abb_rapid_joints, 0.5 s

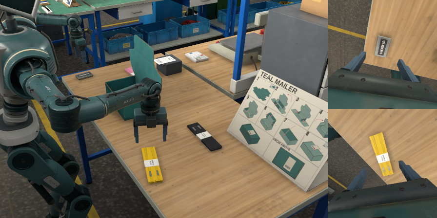R joints 99 85 -103 103 90 -86 -52, 381 -463 122, -2 1 -100, 94 -34 -2, 90. L joints 84 89 -88 119 88 -85 37, 346 406 121, 1 -1 -100, 13 -99 1, 90. Torso joints 428. Base. Camera 4 -1345 849, 37 76 -53, 89 -45 -1
T_ROB_R: MoveAbsJ [98.7,85.3,-103.2,103.2,90.4,-86.4,-52.4], vmax, fine, tool0;
T_ROB_R: g_MoveTo 90.0;
T_ROB_L: MoveAbsJ [83.9,89.3,-88.5,118.7,88.1,-85.1,36.8], vmax, fine, tool0;
T_ROB_L: g_MoveTo 89.6;
Set_torso [427.7];
Set_base [0.0,0.0,0.0];

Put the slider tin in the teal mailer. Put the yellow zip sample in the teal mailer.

T_ROB_R: MoveAbsJ [98.3,84.8,-103.1,101.3,89.7,-86.2,-58.2], vmax, fine, tool0;
T_ROB_L: MoveAbsJ [83.9,89.3,-88.5,118.8,88.0,-85.1,36.9], vmax, fine, tool0;
Set_base [0.0,0.1,0.0];
